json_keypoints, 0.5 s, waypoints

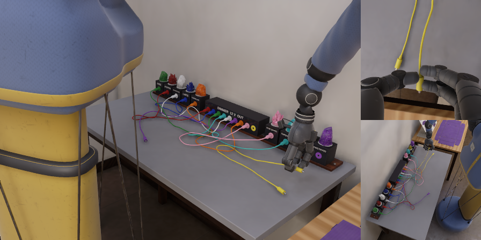R 322 -665 67, -4 2 -100, 90 -42 -4, 2, tips 0 -15 158, 15 7 160, -15 13 159. Base. Camera -837 -649 723, 86 30 -41, 34 -94 2
{"arm": {"points": [326.4, -667.2, 186.6, 312.1, -660.1, 67.2, 331.8, -669.4, 66.3], "thumb": [0.0, -14.5, 158.0], "index": [15.2, 7.0, 159.9], "middle": [-15.2, 12.7, 159.3]}, "base": [0.0, 0.0, 0.000]}

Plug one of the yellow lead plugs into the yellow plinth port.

{"arm": {"points": [376.8, -663.6, 222.2, 374.9, -663.4, 101.8, 394.1, -657.9, 103.1], "thumb": [0.0, 6.6, 143.5], "index": [15.2, -11.7, 147.7], "middle": [-15.2, -5.9, 148.3]}, "base": [0.1, -0.1, 0.000]}
